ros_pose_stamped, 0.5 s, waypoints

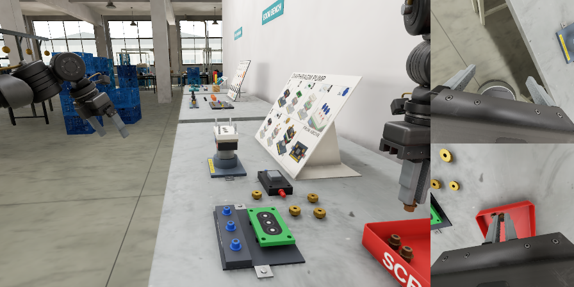R 481 -566 89, 0 1 -100, 64 -77 -1, 11. L 426 157 111, 40 -11 -91, -3 -99 11, 110. Base. Camera -7 -512 298, 79 54 -29, 56 -83 -2
right_pose: {position: {x: 0.4808, y: -0.5663, z: 0.0885}, orientation: {x: -0.940, y: -0.341, z: 0.000, w: 0.003}}
right_gripper: {position: 0.0108}
left_pose: {position: {x: 0.4263, y: 0.1571, z: 0.1114}, orientation: {x: 0.977, y: -0.001, z: 0.207, w: 0.058}}
left_gripper: {position: 0.1100}
base: {forward: 0.0000, left: 0.0000, turn_left: 0.000}

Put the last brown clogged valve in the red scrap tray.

right_pose: {position: {x: 0.4743, y: -0.5874, z: 0.0824}, orientation: {x: -0.940, y: -0.341, z: 0.000, w: 0.001}}
right_gripper: {position: 0.0000}
left_pose: {position: {x: 0.4264, y: 0.1574, z: 0.1112}, orientation: {x: 0.977, y: -0.001, z: 0.207, w: 0.059}}
base: {forward: -0.0002, left: 0.0000, turn_left: 0.000}
